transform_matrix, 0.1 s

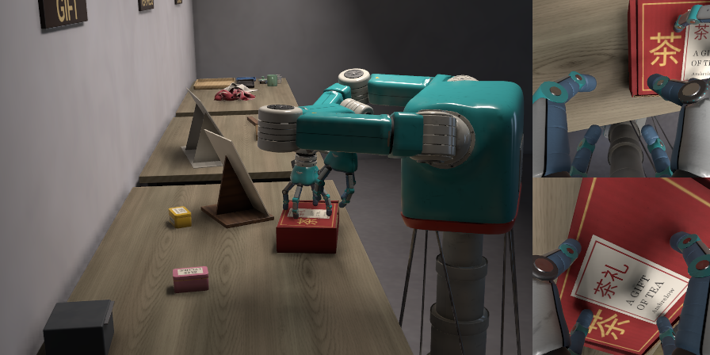R 427 -38 82, 3 1 -100, -99 12 -3, 116, tips 0 -59 123, 67 0 122, 0 70 121, -57 0 123. L 315 85 163, 27 5 -96, 81 -56 20, 71, tips 0 43 123, 41 0 123, 0 -42 123, -42 0 124. Base. Camera -160 1715 665, 36 -90 -26, -93 -36 -3
right matrix: -0.119 -0.992 0.030 0.427 -0.993 0.119 0.012 -0.038 -0.016 -0.028 -0.999 0.082; gripper: 0.116; thumb: 0.000 -0.059 0.123; index: 0.067 0.000 0.122; middle: 0.000 0.070 0.121; ring: -0.057 0.000 0.123
left matrix: 0.526 0.807 0.267 0.315 0.830 -0.556 0.045 0.085 0.185 0.198 -0.963 0.163; gripper: 0.071; thumb: 0.000 0.043 0.123; index: 0.041 0.000 0.123; middle: 0.000 -0.042 0.123; ring: -0.042 0.000 0.124
base: 0.000 0.000 0.000

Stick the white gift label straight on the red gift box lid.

right matrix: -0.127 -0.992 0.028 0.428 -0.992 0.127 0.012 -0.040 -0.016 -0.026 -1.000 0.084; thumb: 0.000 -0.061 0.123; index: 0.070 0.000 0.122; middle: 0.000 0.064 0.123; ring: -0.063 0.000 0.123
left matrix: 0.526 0.808 0.265 0.310 0.830 -0.556 0.048 0.106 0.186 0.195 -0.963 0.177; gripper: 0.079; thumb: 0.000 0.047 0.123; index: 0.046 0.000 0.123; middle: 0.000 -0.046 0.123; ring: -0.047 0.000 0.123
